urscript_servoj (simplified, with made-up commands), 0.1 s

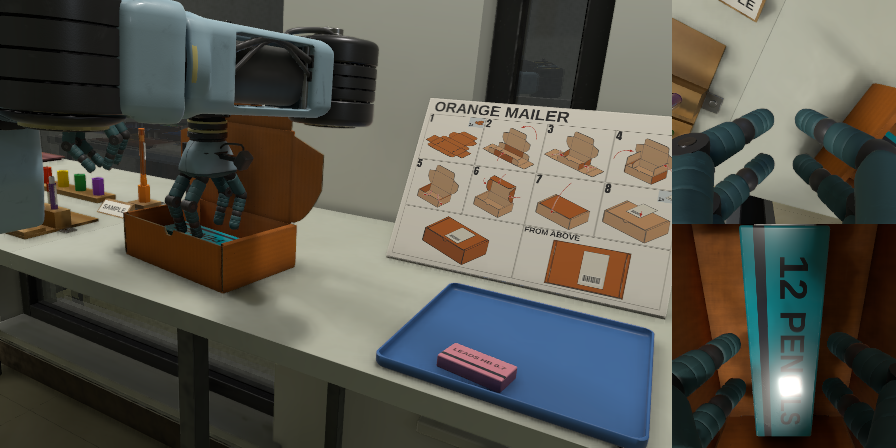R joints 87 16 -91 92 -93 88 80, 441 9 922, 0 0 -100, -100 6 0, 58, tips 19 -37 131, 19 37 131, -19 37 131, -19 -37 131. L joints 109 73 -103 126 -86 80 -6, 420 245 993, 16 -11 -98, 51 -84 18, 13, tips 19 15 131, 19 -15 131, -19 -15 131, -19 15 131. Torso joints 683. Base. Camera -158 -618 1174, 81 52 -27, 55 -83 5
right: servoj([1.5166, 0.2715, -1.5935, 1.6103, -1.6260, 1.5322, 1.3971])
right: rq_move(123)
right: set_thumb([0.019, -0.037, 0.131])
right: set_index([0.019, 0.037, 0.131])
right: set_middle([-0.019, 0.037, 0.131])
right: set_ring([-0.019, -0.037, 0.131])
left: servoj([1.9088, 1.2756, -1.7994, 2.1937, -1.4985, 1.4039, -0.1038])
left: rq_move(224)
left: set_thumb([0.019, 0.015, 0.131])
left: set_index([0.019, -0.015, 0.131])
left: set_middle([-0.019, -0.015, 0.131])
left: set_ring([-0.019, 0.015, 0.131])
set_torso([0.683])
set_base([0.000, 0.000, 0.0000])

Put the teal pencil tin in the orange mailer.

right: servoj([1.5289, 0.2705, -1.5820, 1.6096, -1.6113, 1.5482, 1.3962])
right: rq_move(109)
right: set_thumb([0.019, -0.040, 0.131])
right: set_index([0.019, 0.040, 0.131])
right: set_middle([-0.019, 0.040, 0.131])
right: set_ring([-0.019, -0.040, 0.131])
left: rq_move(223)
set_base([0.000, 0.000, -0.0002])
